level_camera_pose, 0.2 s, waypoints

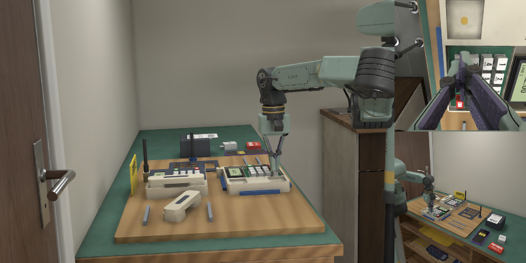R 206 365 1408, 0 100 0, -100 0 -3, 0. Base. Camera 436, -1 18 98, 100 5 0
R551591602500600500400500497000 B500500500

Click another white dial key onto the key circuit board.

R551592602
